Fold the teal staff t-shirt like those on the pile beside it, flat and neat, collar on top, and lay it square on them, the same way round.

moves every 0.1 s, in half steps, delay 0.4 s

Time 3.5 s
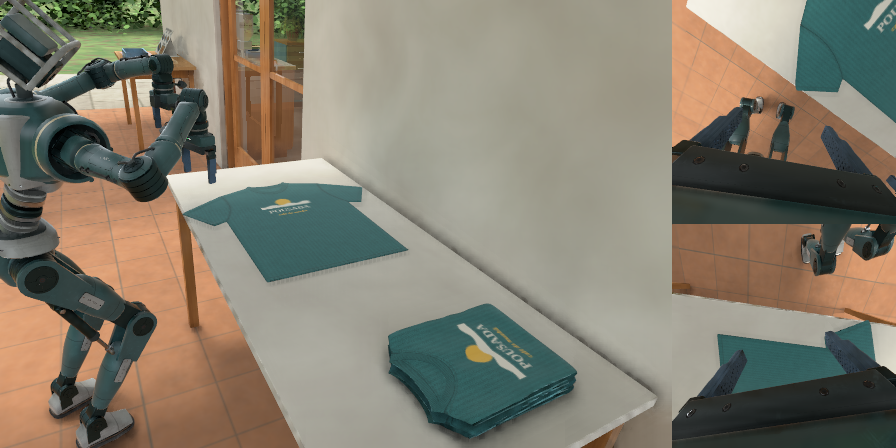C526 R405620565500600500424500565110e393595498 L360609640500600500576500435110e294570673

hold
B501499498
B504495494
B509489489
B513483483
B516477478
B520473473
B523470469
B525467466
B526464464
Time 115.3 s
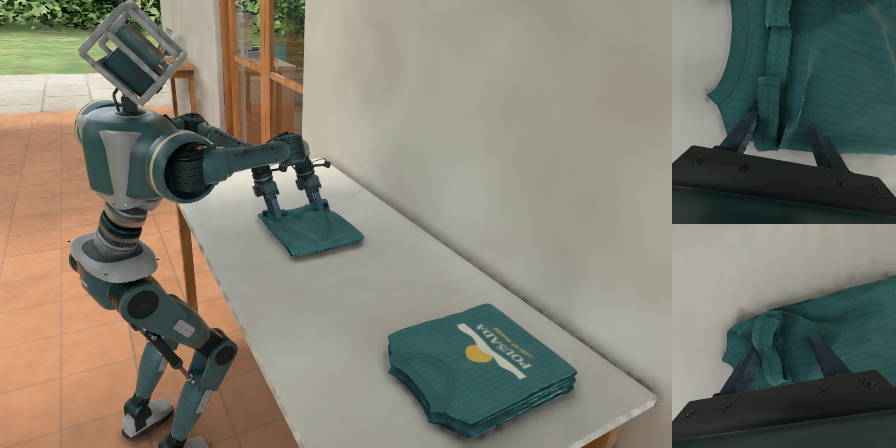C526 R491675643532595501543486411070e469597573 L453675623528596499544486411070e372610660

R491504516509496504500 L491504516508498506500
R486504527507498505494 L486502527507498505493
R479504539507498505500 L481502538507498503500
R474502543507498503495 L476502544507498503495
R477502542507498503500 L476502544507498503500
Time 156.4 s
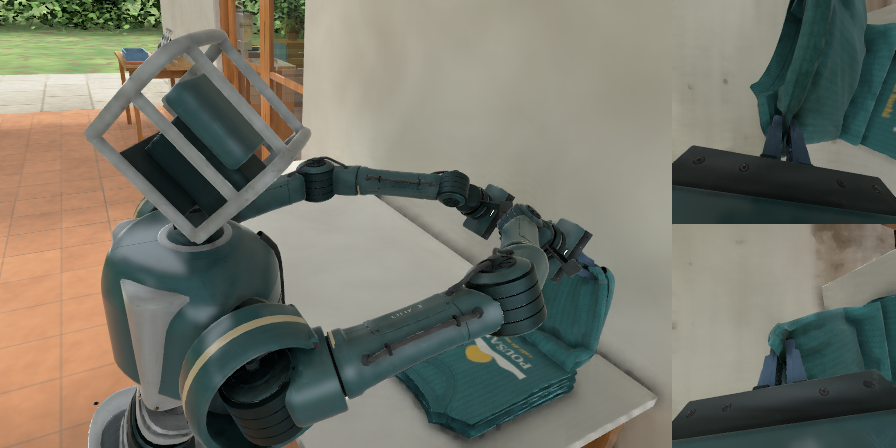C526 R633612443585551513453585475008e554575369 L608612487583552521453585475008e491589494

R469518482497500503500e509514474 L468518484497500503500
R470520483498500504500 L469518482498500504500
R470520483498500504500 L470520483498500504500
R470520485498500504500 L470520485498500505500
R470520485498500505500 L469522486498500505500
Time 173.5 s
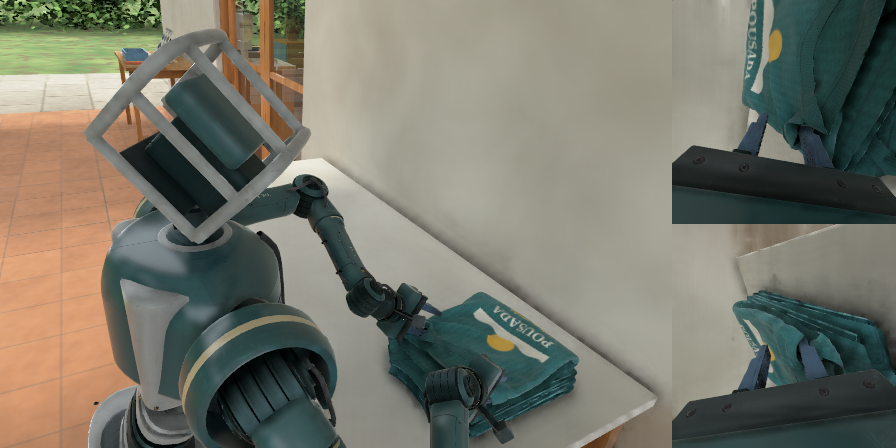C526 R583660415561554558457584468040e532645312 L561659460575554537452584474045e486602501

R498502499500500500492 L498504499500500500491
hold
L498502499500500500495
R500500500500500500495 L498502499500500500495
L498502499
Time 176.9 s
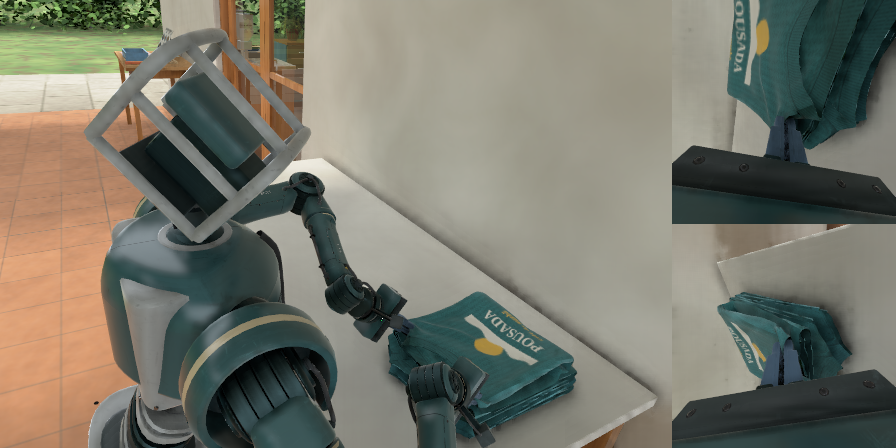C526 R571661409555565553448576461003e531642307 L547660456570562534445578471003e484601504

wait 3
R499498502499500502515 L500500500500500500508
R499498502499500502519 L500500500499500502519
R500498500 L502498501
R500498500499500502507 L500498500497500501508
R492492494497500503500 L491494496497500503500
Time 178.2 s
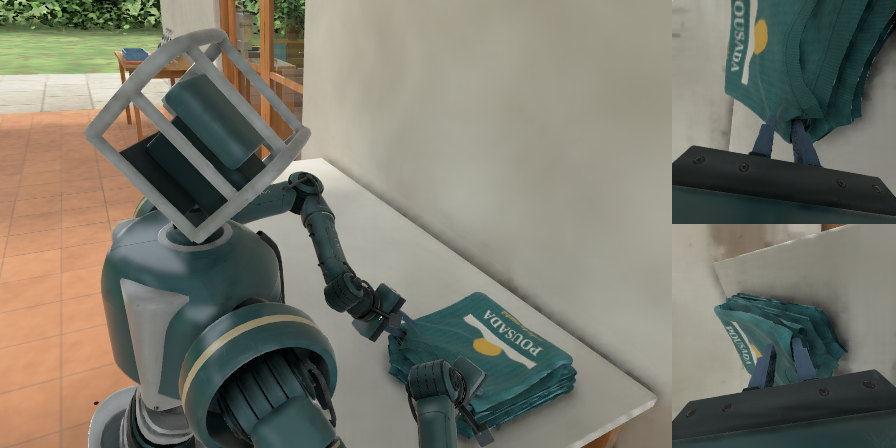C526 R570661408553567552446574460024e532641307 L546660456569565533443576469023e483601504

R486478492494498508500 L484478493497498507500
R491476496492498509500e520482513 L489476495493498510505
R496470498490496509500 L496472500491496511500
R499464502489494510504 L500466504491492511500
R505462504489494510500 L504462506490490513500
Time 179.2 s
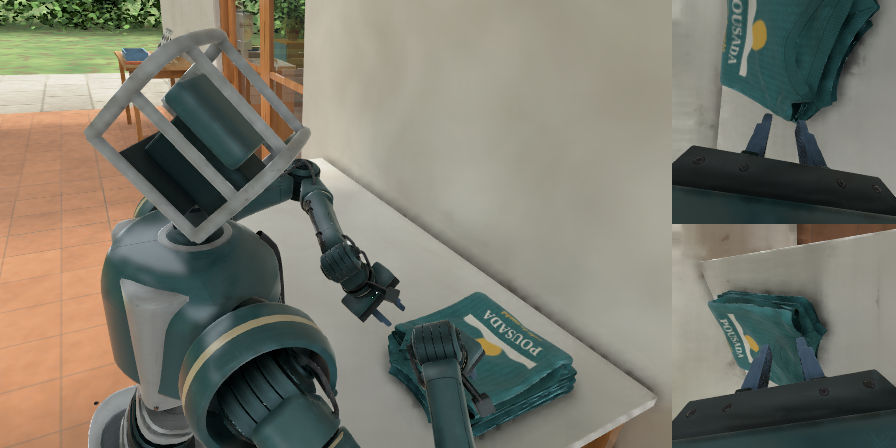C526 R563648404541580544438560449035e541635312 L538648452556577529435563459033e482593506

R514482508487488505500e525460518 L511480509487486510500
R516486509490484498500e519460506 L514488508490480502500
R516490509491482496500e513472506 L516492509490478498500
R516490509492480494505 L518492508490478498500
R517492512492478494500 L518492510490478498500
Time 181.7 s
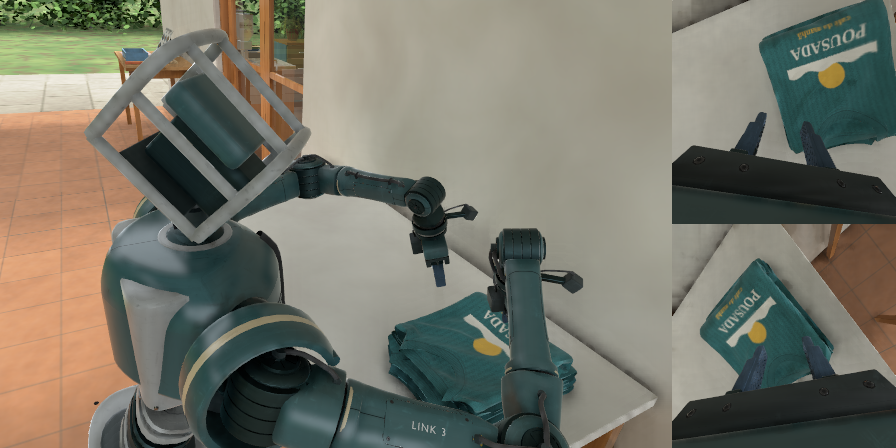C526 R588631419525594522506521402050e559612342 L562631466530593520502521402049e487590500

R522498514493484497503 L526500511493482497500
R521498511493484497500 L524500510493482497500
R520498513493486495496 L522500510493482497500
R520500513495486496500 L521500507492484499500
R519500513495486496500 L521500507494486499500
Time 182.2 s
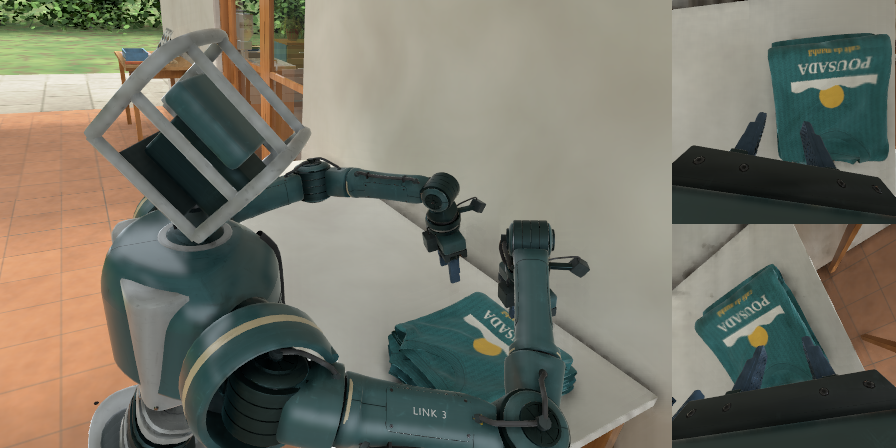C526 R594630423526595519524513404050e560608347 L569630469528594519521513403048e490591497

R519500511495488498500 L521500507495486498500
R518500510495488498500 L520498509495486498504
R515500511495488496500 L518500508495488498500
R516498509495490496500 L517500505495490498500
R514498508496492498500 L515500505496490498500
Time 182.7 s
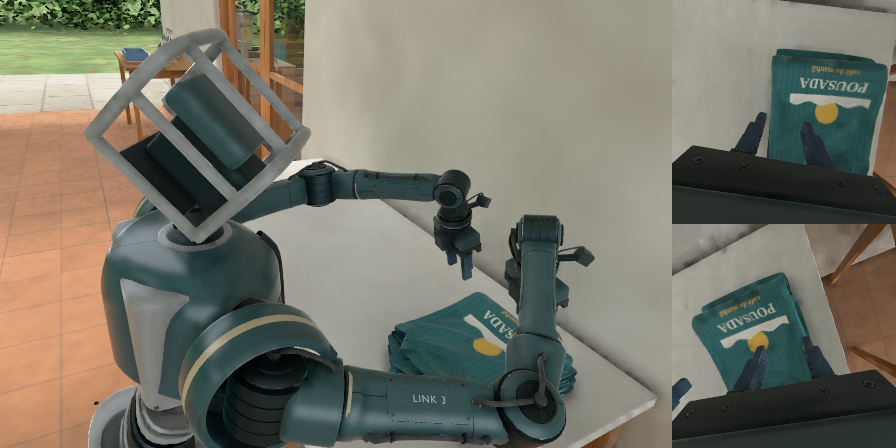C526 R600630426526595517537506407049e560605352 L575630472527595517536506407048e493591493

R509500508498492499500 L513500506496492498504
R507502505 L507500503498496499500
hold
hold
hold
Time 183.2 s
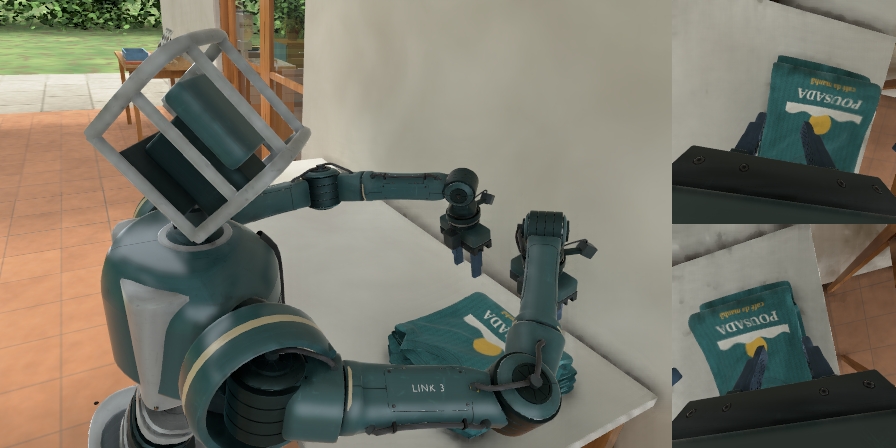C526 R604630428527595515546501411049e560603357 L580630474527595515546501411050e495591489

R500500500498500499500
L500500500500500500503
hold
hold
L500500500500500500494
R502500501 L504502502
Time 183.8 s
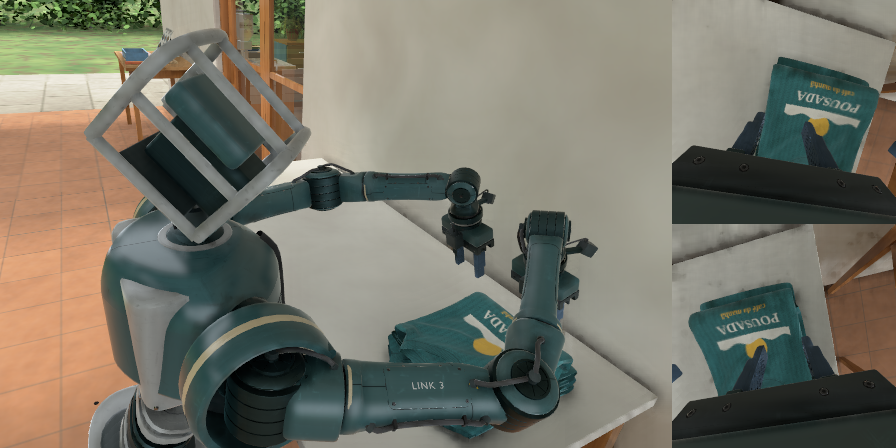C526 R605630429527595515547500412049e560603358 L581630474527595515547500412052e495591488

R507502505501500498500 L508504501501500498500
R510508511 L514506504502502496500
R515512515503500497500 L521510507502502495500
R522516519504500495500 L526516509503504493500
R526518520502500495500 L531520509504504491500
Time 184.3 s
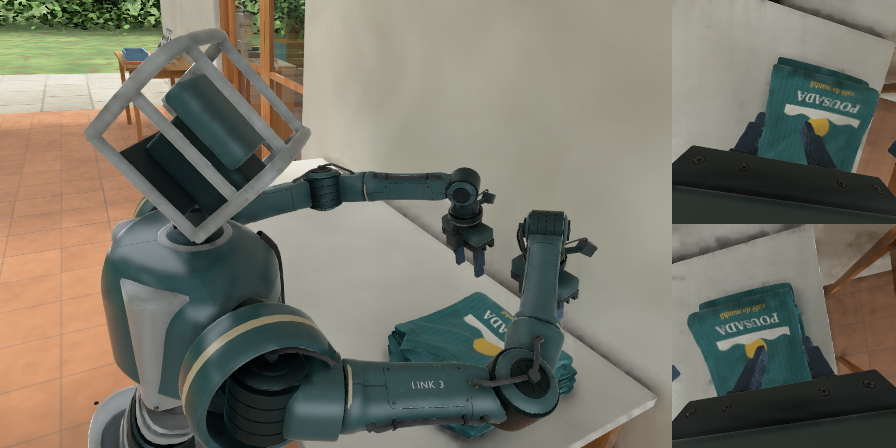C526 R605630429527595514548500412049e560603358 L581630474527595515547500412049e496591488

R529522524502500495500 L534524513505504489500
R528526525505500493500 L537528514505506489500
R531532524506500492500 L538530512506506487500
R531534524504500491500 L536532512506506487500
R529536524504500491500 L534536513506506487500e501518494
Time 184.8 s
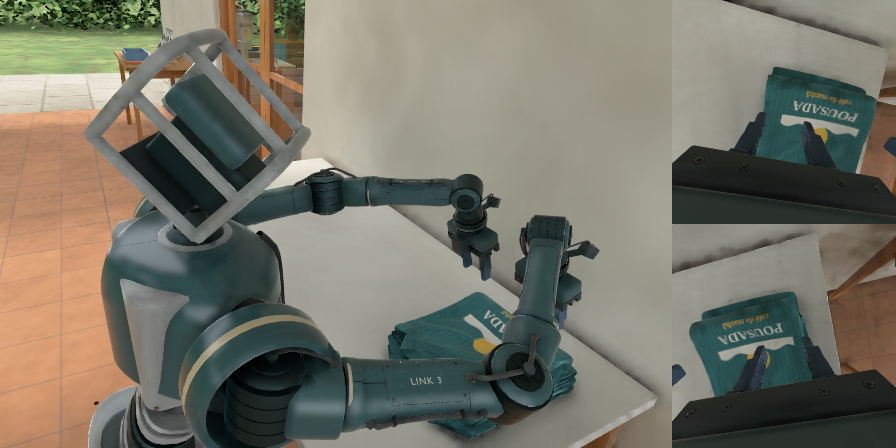C526 R610633433530594516548500412049e559603361 L587633476533593516545500411049e497593486

R525538522506500492500 L532538512506508485500e503516497
R525540518506500492500 L528540510506508485500
R521542516504500491500 L525542509506508485500
R519542513504502491500 L522542510506504485500
R514544508506502492500 L516544509505502489500
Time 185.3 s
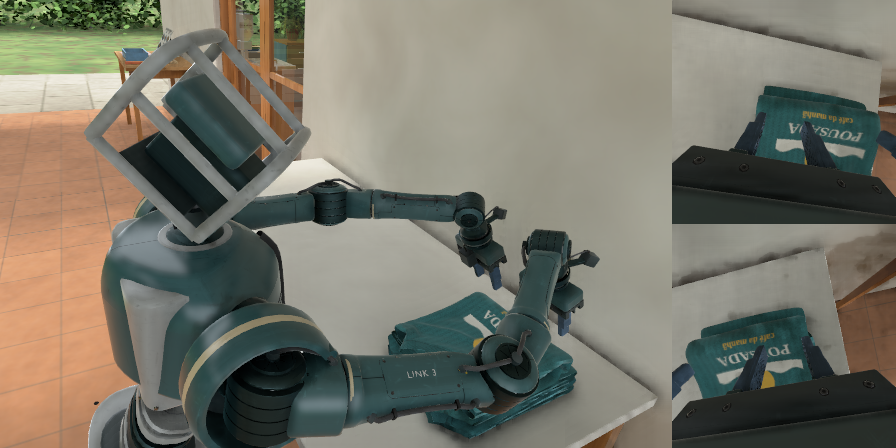C526 R618641439537591520548500412049e558606367 L596641480544588519540500408049e499598483

R510546507505500493500 L513544506504500491500
R511546505503500493500 L509546504502500490500
R508542506502500495500 L507544505501500492500
R507538503 L506538507
R507534503 L507534503
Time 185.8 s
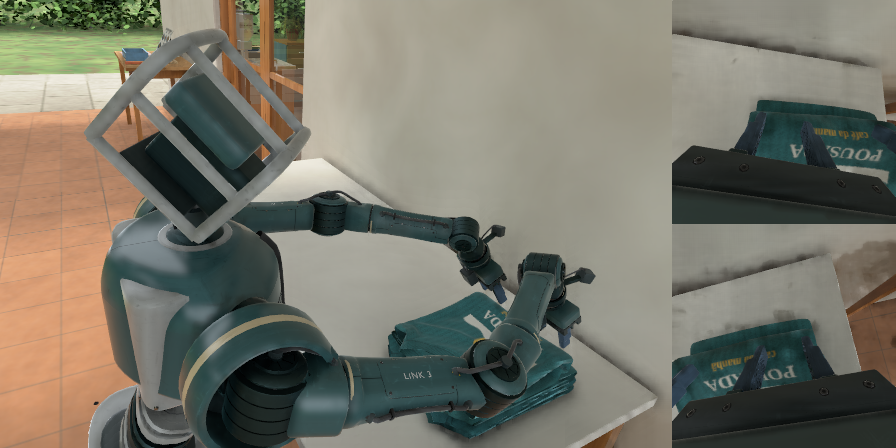C526 R623653443544587523547500412049e556611370 L603653482555581521535500406049e498605483

R505530502 L505530502
R504526502 L504528502
R503524503 L504524502
R501522503 L502524501
L502524501
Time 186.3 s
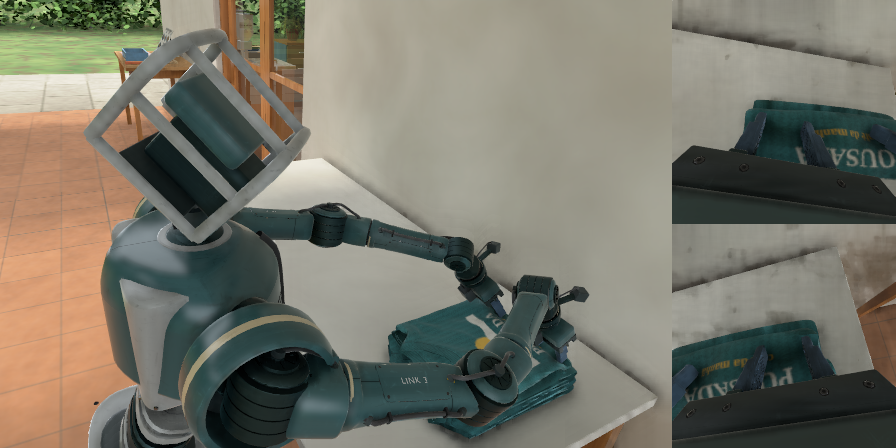C526 R626663444547585525547500412049e555616371 L605662483559578522535500406049e498611481

R502520501
hold
hold
hold
hold
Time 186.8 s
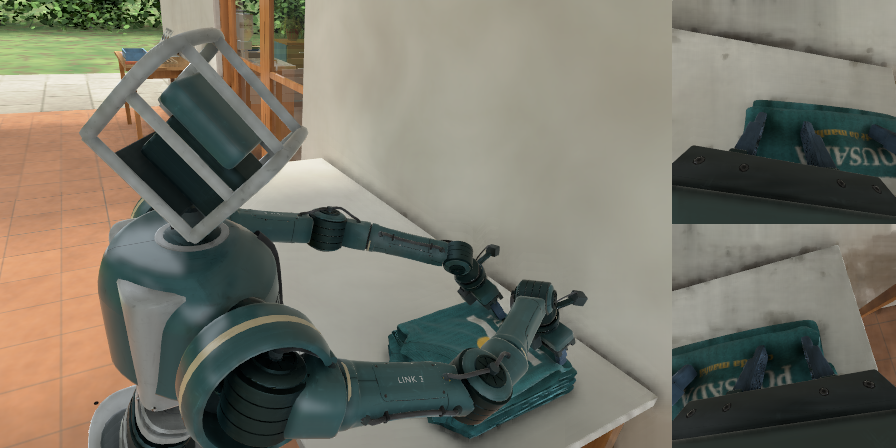C526 R626665444548584525547500412049e554617372 L605664483560577522535500406049e499612479

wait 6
R502520501
hold
R502512501 L502516501
R502500501 L500504500
R500486500498500504500 L500490500499500506500
R498470499 L498474499499500506500
R496458498498500504500 L497462497498500505500
R495454496 L495456498498500505500
R491452496498500504500 L491454496497500507500
R488452493498500505500 L487454494496500509500e501464507
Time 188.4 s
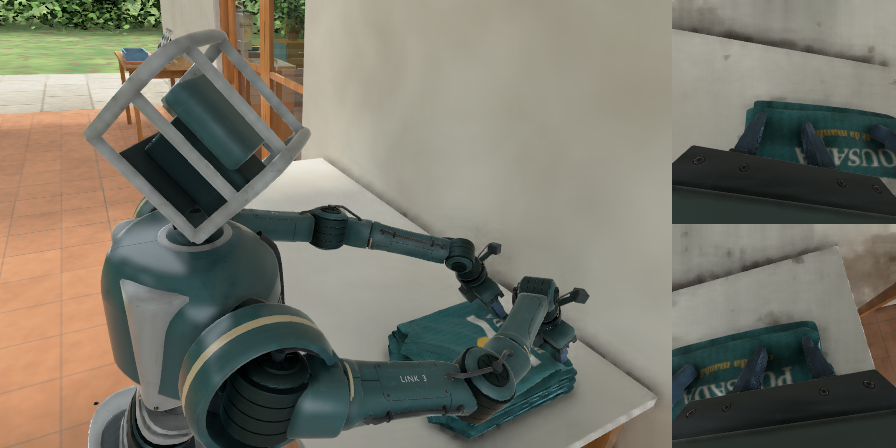C526 R626663444547585525547500412049e554616372 L605662484558578522535500406049e499611480

R485450489497500507500 L482452492496500509500e500466511
R483450488496500509500 L476450490498500510500e496472514
R480450487494500508500 L470452489497500512500e493474516
R475450482494498508500 L466452487495500511500e490470522
R472450479496498509500 L461454485495500511500
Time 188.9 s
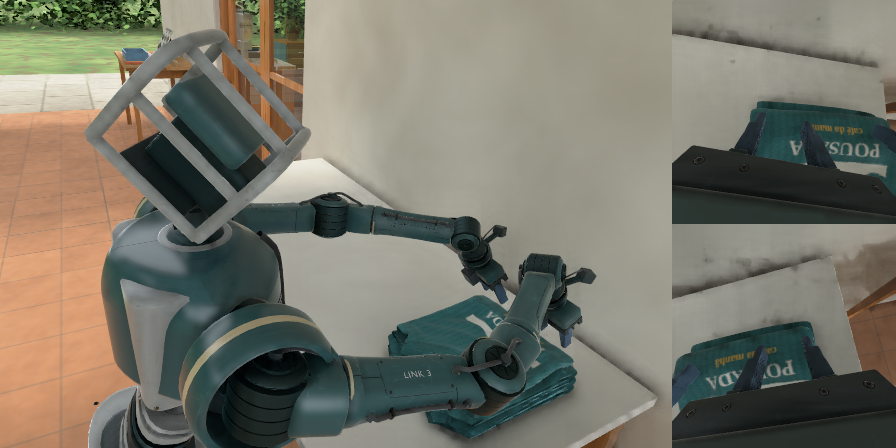C526 R624650443543587523547500412049e556610371 L603650483553582520535500406049e499604481

R471454476497500507500 L454456484497500512500
R469458476495500507500 L452458481497500512500
R467460475495500507500 L450464480495500511500
R466462474497500507500 L449466482496500509500
R466466472497500507500 L449470482496500509500
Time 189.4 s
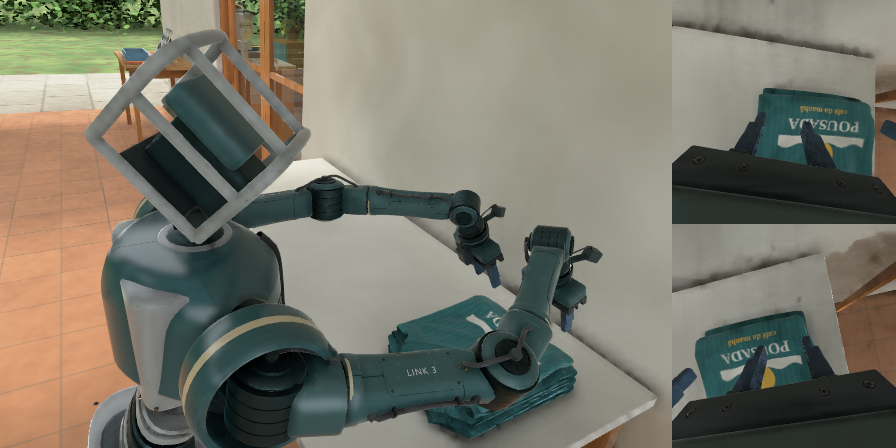C526 R618637439536591520548500412049e558604367 L594638479545588517535500406049e497597486

R467470475495500507500 L452474481496500509500
R468474477495500507500 L453476482496500509500
R474480480498500505500 L458482486499500508500
R478484481498500505500 L464486488499500506500
R485492489 L478492490
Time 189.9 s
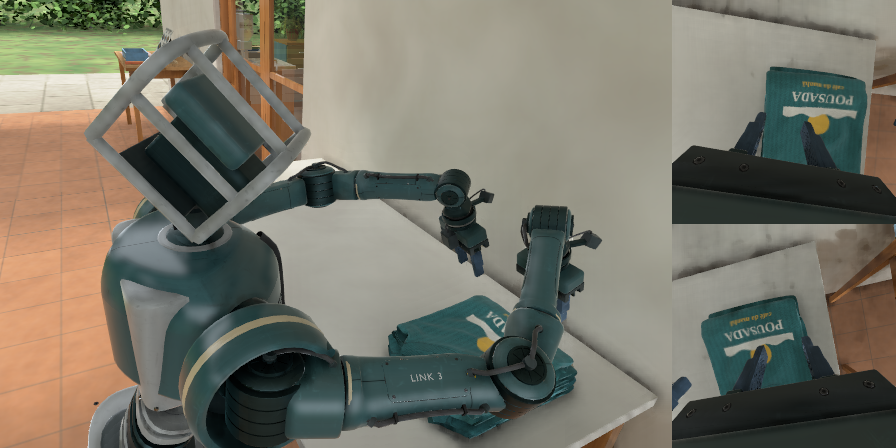C526 R609627432531594517548500412049e559601361 L580629474537592514535500406049e492592493

R493496495 L491496496
hold
hold
R493500495500500500503 L489498495499502502503
R487496490500500500507e500510489 L478498490499502502507e488492512
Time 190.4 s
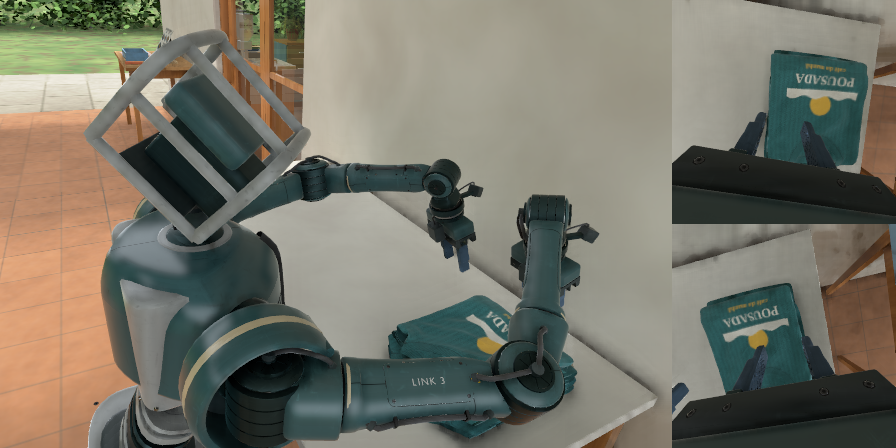C526 R603622428527595515548500412049e560599357 L572625470532594513535500406049e489590497

R479494484 L467496486499502502500
R475492482501500498505 L461492480498502504505
R470488478e502496466 L451492476
R466488474501500498506e502484460 L446492474498502505506
R463486471e501478452 L440492472498502505500
